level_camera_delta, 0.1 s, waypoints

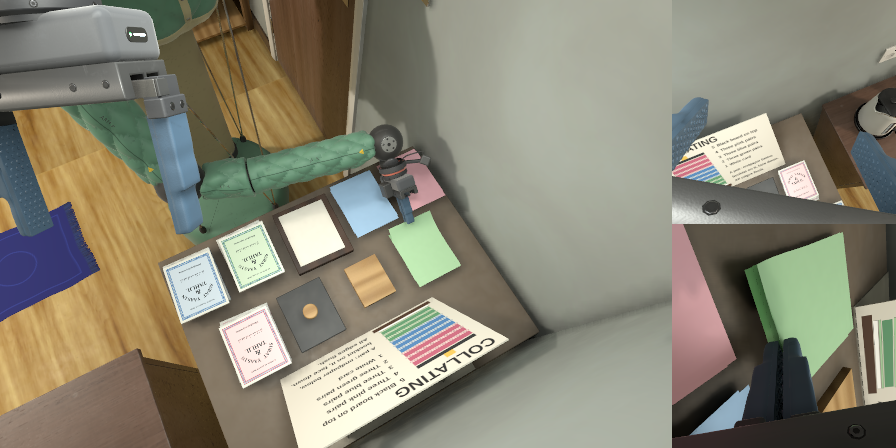R 208 1021 432, 34 62 -70, 27 -78 -56, 2. L -152 268 115, 11 69 -72, -98 21 6, 110. Base. Camera 1859, 2 93 38, 100 -2 0

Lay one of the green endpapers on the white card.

R500500500501500501498 L500500500501500501500 B500500500
